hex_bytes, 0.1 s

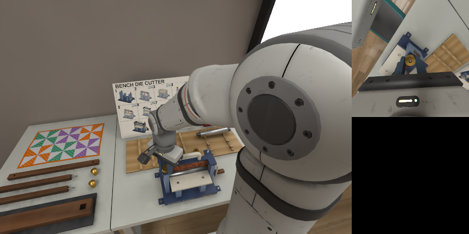R -36 532 359, -1 100 0, -84 0 55, 27. Base. Camera 1500, 0 63 77, 100 0 0

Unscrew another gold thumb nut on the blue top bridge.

8008008008037FF531FFF800800800
